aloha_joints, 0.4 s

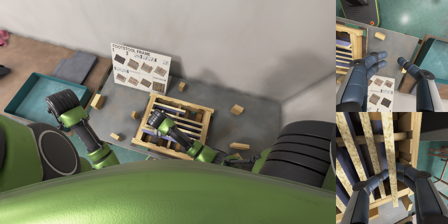R joints -51 -5 97 -19 -84 -111, 291 50 902, -32 10 -94, -90 28 34, 10, tips 0 -13 145, 12 14 146, -12 14 146. L joints 31 -14 139 -30 -97 -141, 304 418 1114, 0 0 -100, 15 99 0, 22, tips 0 21 146, 12 -18 146, -12 -19 147. Torso joints 799. Base. Head 0 69. Camera 87 -1 1778, 36 0 -93, 0 -100 0
[0.542, -0.237, 2.435, -0.521, -1.689, -2.466, 0.17, 0.000, 0.021, 0.146, 0.012, -0.018, 0.146, -0.012, -0.019, 0.147, -0.888, -0.090, 1.690, -0.331, -1.473, -1.943, 0.08, 0.000, -0.013, 0.145, 0.012, 0.014, 0.146, -0.012, 0.014, 0.146, 0.799, 0.000, 0.000, 0.000, -0.002, 1.201]

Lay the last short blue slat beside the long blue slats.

[0.541, -0.237, 2.436, -0.521, -1.689, -2.466, 0.17, 0.000, 0.021, 0.146, 0.012, -0.018, 0.146, -0.012, -0.019, 0.147, -0.938, -0.117, 1.713, -0.421, -1.449, -1.882, 0.00, 0.000, 0.008, 0.134, 0.012, -0.007, 0.137, -0.012, -0.007, 0.136, 0.799, 0.000, 0.000, 0.000, -0.001, 1.200]
